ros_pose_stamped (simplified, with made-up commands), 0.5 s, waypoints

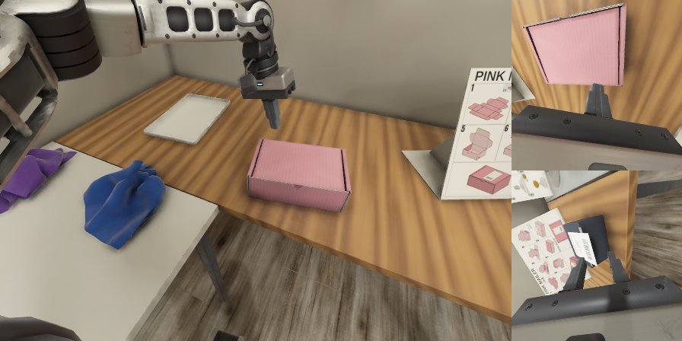R 253 -598 93, 80 -3 -60, -60 3 -80, 40. L 562 82 148, 1 -26 -96, 30 92 -25, 0. Base. Head 14 45. Camera 119 20 430, 69 17 -71, 24 -97 0
right_pose: {position: {x: 0.2528, y: -0.5977, z: 0.0932}, orientation: {x: -0.617, y: 0.649, z: -0.319, w: 0.310}}
right_gripper: {position: 0.0396}
left_pose: {position: {x: 0.5621, y: 0.0819, z: 0.1485}, orientation: {x: 0.147, y: 0.980, z: -0.130, w: 0.027}}
left_gripper: {position: 0.0000}
base: {forward: 0.0000, left: 0.0000, turn_left: 0.000}
head: {pan: 0.245, tilt: 0.786}

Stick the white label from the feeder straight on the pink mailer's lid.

right_pose: {position: {x: 0.2603, y: -0.5988, z: 0.0881}, orientation: {x: -0.617, y: 0.648, z: -0.321, w: 0.309}}
left_pose: {position: {x: 0.5622, y: 0.0819, z: 0.1485}, orientation: {x: 0.147, y: 0.980, z: -0.130, w: 0.027}}
base: {forward: 0.0001, left: 0.0000, turn_left: 0.000}
